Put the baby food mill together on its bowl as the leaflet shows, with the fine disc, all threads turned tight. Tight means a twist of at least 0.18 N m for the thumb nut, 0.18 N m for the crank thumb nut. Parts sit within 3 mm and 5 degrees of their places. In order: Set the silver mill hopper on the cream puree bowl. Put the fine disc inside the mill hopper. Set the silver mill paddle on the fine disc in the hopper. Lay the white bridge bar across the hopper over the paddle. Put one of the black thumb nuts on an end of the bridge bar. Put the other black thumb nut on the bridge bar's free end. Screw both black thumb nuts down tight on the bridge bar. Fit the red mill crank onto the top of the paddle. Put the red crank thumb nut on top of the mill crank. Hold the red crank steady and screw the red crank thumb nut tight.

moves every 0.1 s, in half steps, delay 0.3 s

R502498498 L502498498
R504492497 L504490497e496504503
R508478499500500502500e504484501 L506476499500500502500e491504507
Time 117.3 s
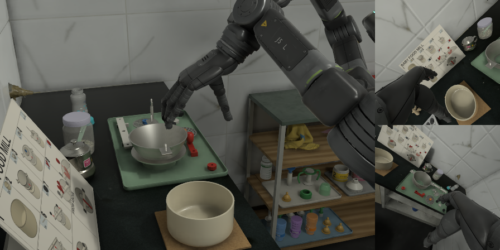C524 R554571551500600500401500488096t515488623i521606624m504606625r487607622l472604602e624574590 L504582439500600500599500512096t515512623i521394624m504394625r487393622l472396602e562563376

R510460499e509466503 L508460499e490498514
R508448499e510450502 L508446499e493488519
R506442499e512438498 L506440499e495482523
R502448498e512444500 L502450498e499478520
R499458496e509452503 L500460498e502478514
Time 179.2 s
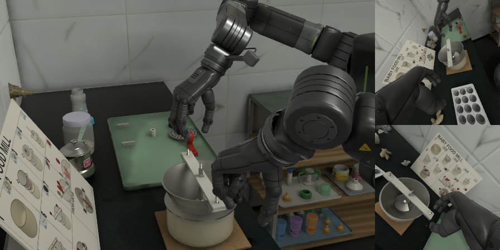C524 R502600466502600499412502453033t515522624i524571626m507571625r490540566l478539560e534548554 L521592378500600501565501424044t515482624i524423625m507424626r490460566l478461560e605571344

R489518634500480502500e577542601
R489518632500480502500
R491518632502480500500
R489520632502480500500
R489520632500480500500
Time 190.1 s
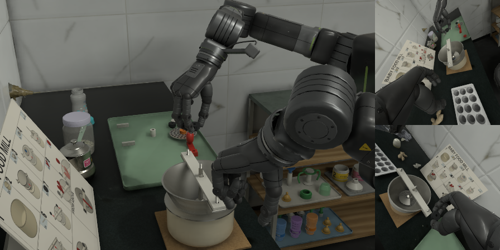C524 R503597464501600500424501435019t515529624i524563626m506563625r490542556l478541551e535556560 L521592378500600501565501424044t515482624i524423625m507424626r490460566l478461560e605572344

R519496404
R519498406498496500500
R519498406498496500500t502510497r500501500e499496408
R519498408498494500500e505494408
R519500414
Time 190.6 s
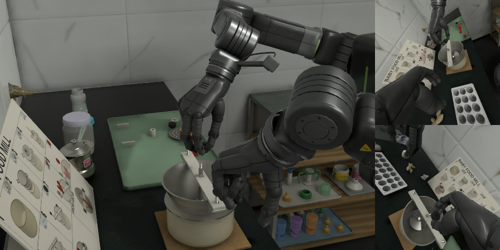C524 R508597437500600501427501432019t514529624i524563626m506563625r490542556l478542551e529552535 L521592378500600501565501424044t515482624i524423625m507424626r490460566l478461560e605572344

R516514432498496502500
R510524456
R504530482
R502530496
R502520502
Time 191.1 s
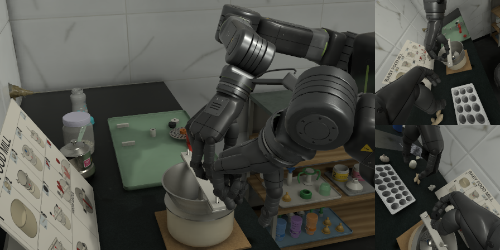C524 R512599414500600500430500429019t515529624i524563626m506563625r490543556l478542551e530552513 L521592378500600501565501424044t515482624i524423625m507424626r490460566l478461560e605571344

hold
R502498502500500500500
hold
hold
hold
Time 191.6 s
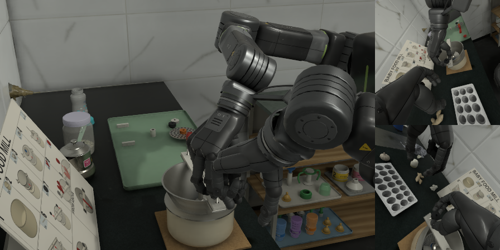C524 R512605412500600500430500429019t515529624i524563626m506563625r490543556l478542551e530556510 L521592378500600501565501424044t515482624i524423625m507424626r490460566l478461560e605571344

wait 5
R502498504
R502498506
R500498508
R500498506
hold
hold
R504508502
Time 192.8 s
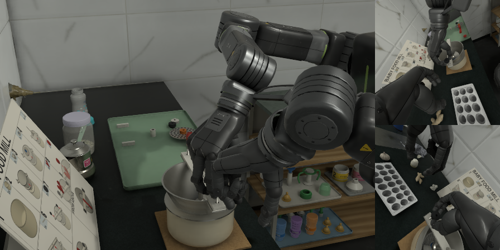C524 R512605413500600500430500429019t515529624i524563626m506563625r490543556l478542551e529556511 L521592378500600501565501424044t515482624i524423625m507424626r490460566l478461560e605571344

R504518504
R504516504
hold
Rt500509498i499494498
hold
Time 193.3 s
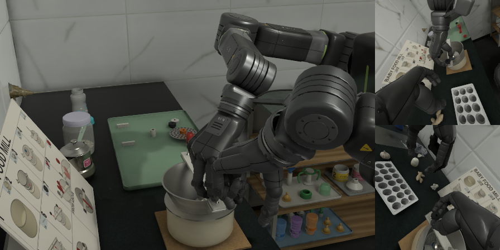C524 R512607413500600500430500429019t515529624i524563626m506563625r490543556l478542551e529557511 L521592378500600501565501424044t515482624i524423625m507424626r490460566l478461560e605571344

hold
R502504502
R502510502
hold
hold
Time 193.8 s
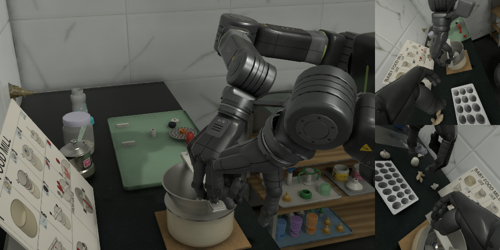C524 R512608413500600500430500429019t515529624i524563625m506563625r490543556l478542551e529557511 L521592378500600501565501424044t515482624i524423625m507424626r490460566l478461560e605571344

R502498504
hold
Rt500507498i500496499m500497499
Rt500502500i500498500m500499500
Rt500499500i500501500m500501500
Rt500499500m500501500
Rt500498500i499502500m500502500
Rt500497500i500502500m500502500
Rt500496500i500504500m500504500
hold
Rt500499500i500503500m500503500r500498503l501498502
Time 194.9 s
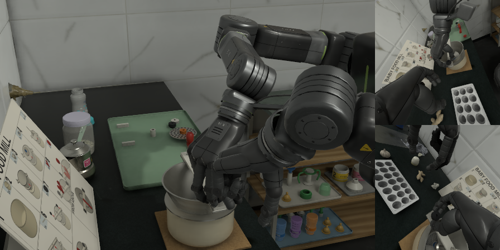C524 R512609413500600500430500429023t515527624i524566626m506565626r490543556l478542551e529558511 L521592378500600501565501424044t515482624i524423625m507424626r490460566l478461560e605571344

Rr500499503l500499502
Rr500498507l500498505
Rr500500504l500500504
Rr500500504l501500502
Rr500500502l501500502
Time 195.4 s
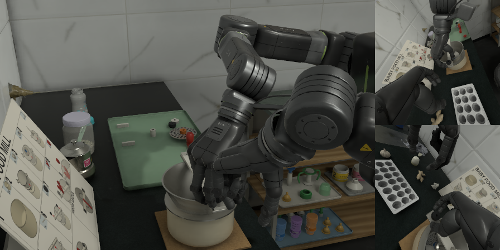C524 R512609413500600500430500429030t515524624i524570626m506569626r490542558l478540553e529558511 L521592378500600501565501424044t515482624i524423625m507424626r490460566l478461560e605571344

Rl500500502
R500494502t500498500i500501500m500502500r500500502
R500474502500502500500r500499502l500500502e506478496
R502450504e506472498
R500442514500504500500e506470506
R496454532500506500500l501499500
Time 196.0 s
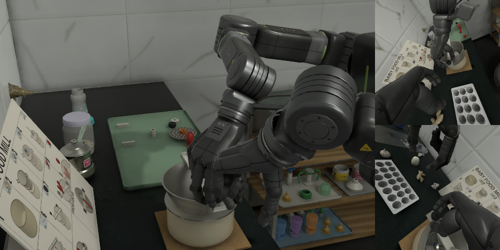C524 R512609413500600500430500429031t515524624i524570626m506570626r490541565l478540558e529558511 L521592378500600501565501424044t515482624i524423625m507424626r490460566l478461560e605571344

R490464560500508502500
R489492592500510500500
R481506614500510500500e493502604
R477514626500512498500e499506616
R479518630500512498500e507510614
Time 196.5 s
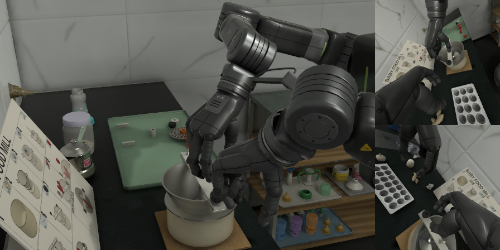C524 R511598419499600500427500432034t514522624i524571626m506572626r490540566l479539559e530551516 L521592378500600501565501424044t515482624i524423625m507424626r490460566l478461560e605571344

R479520632502512500500
R479520630502512500500
R479518630500512500500
R479518632500512498500e543520610
R479518630502512498500
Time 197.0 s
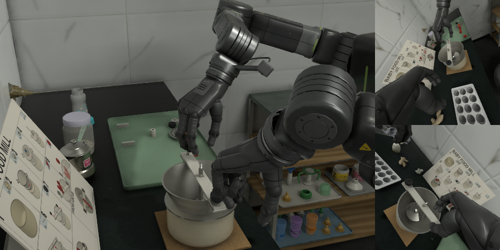C524 R506601448500600500420499440034t514522624i524571626m506572626r490540566l479539559e530554546 L521592378500600501565501424044t515482624i524423625m507424626r490460566l478461560e605571344

R479518630502512500500
R479520630500512500500
R479518628500512500500
R479518628502512500500
R479518628502512500500e572522570
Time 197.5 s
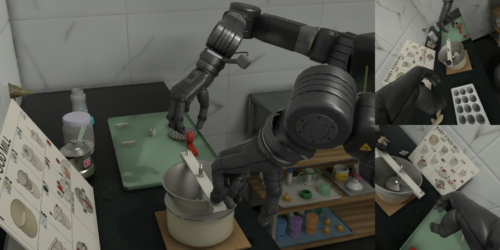C524 R500607486500600500414500450034t514522624i524571626m506572626r490540566l479539559e542560575 L521592378500600501565501424044t515482624i524423625m507424626r490460566l478461560e605571344

R479518630500512500500e574520559
R479516630500512500500e572522552
R479518630500514500500e566522542
R479518628502512500500
R479518626502512500500
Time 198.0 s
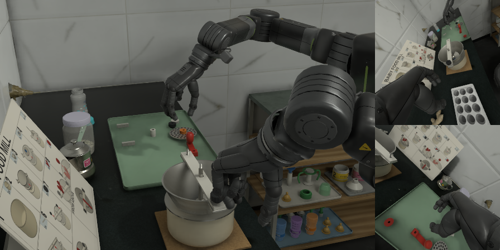C524 R494613521500600500409500460034t514522624i524571626m506572626r490540566l479539559e562568595 L521592378500600501565501424044t515482624i524423625m507424626r490460566l478461560e605572344

R481522618500512500500
R483528610500510500500
R485536588500506500500
R488542566502504500500
R494542544
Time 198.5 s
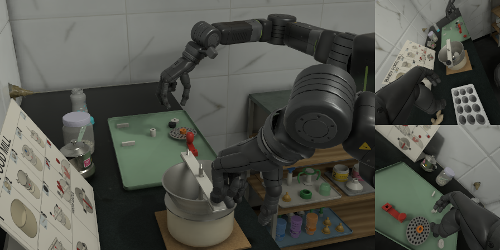C524 R488618554500600500405500470034t514522624i524571626m506572626r490540566l479539559e577573604 L521592378500600501565501424044t515482624i524423625m507424626r490460566l478461560e605572344

R498532526
R500518512
hold
hold
hold
